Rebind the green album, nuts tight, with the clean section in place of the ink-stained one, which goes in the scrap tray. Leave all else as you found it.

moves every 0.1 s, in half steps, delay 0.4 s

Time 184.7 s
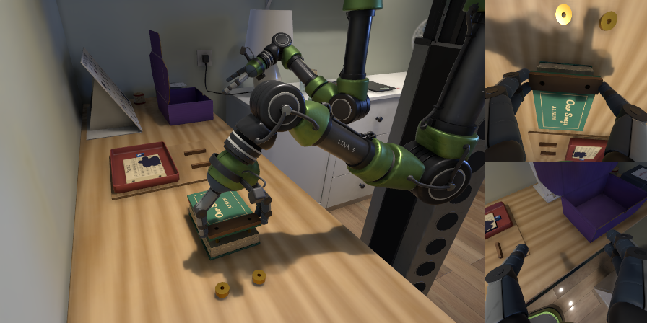C528 R488560515419559508509499600120t500431646i512568647m488568647e587564471 L498586354499600504409501458101t500558645i512439647m488439647e593565369

hold
hold
hold
Lt500485501i500513501m500512501
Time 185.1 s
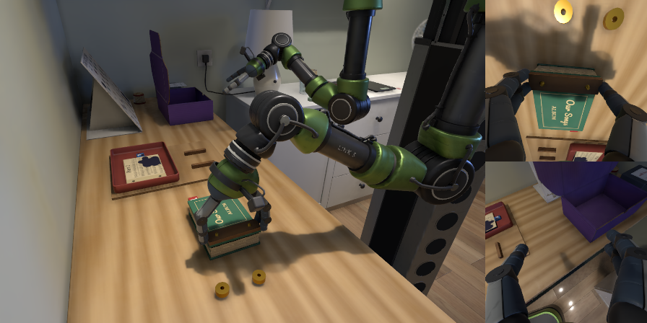C528 R488560515419559508509499600120t500431646i512568647m488568647e587564471 L498590354498600504409500458101t500558645i512439647m488439647e594565369

Lt500499500i500500501m500500501
Lt500501500i500498500m500498500
Lt500503500i500497500m500497500
Lt500504500i500497500m500497500
Lt500510500i500493500m500493500
Lt500508500i500495500m500495500
Li500499500m500499500
Lt500501501
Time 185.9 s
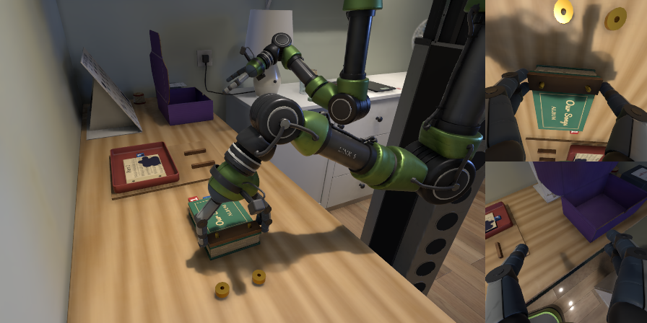C528 R488560515419559508509499600120t500431646i512568647m488568647e587564471 L498591354499600505409501458107t500561645i512436646m488436647e595565370

hold
L500498500
hold
L500488500
L502474501
